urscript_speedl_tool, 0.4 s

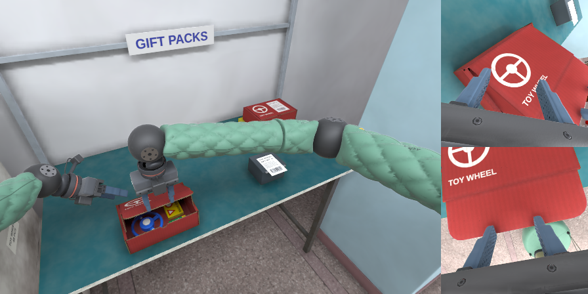R -167 559 470, -1 100 1, 88 0 47, 56. L -320 605 538, 65 66 37, 76 -55 -36, 68. Base. Camera 773, 0 61 79, 100 -1 0

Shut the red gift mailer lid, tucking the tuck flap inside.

speedl(in_tool([0.001, 0.001, 0.001, 0.00, 0.00, 0.00]), a=5) # right
rq_move(126) # right
speedl(in_tool([0.082, -0.082, 0.123, -0.99, -0.35, 0.29]), a=5) # left
rq_move(98) # left
set_base([0.000, 0.000, 0.000])
